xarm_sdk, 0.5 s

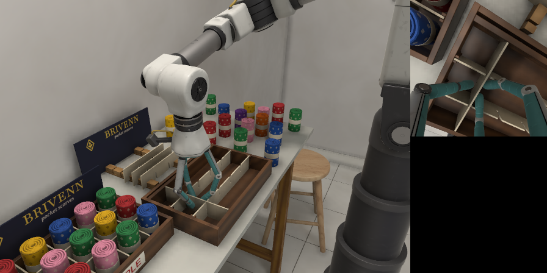R 380 133 43, 0 -6 -100, -1 -100 6, 17, tips 0 -16 199, 12 8 199, -12 9 199. Base. Camera 28 640 531, 48 -75 -46, -85 -53 -2
arm.set_servo_cartesian([380.2, 133.1, 42.5, 176.6, 0.2, -0.6])
arm.set_gripper_position(85)
arm.move_thumb(0.0, -16.2, 199.1)
arm.move_index(12.0, 7.9, 199.3)
arm.move_middle(-12.1, 8.6, 198.8)
base.move(0.0, 0.0, 0.0)

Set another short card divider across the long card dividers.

arm.set_servo_cartesian([389.6, 128.5, 62.7, 176.6, 0.2, 3.9])
arm.set_gripper_position(110)
arm.move_thumb(0.0, -17.2, 199.3)
arm.move_index(15.0, 8.8, 199.3)
arm.move_middle(-16.4, 8.5, 199.8)
base.move(0.0, 0.1, 0.0)
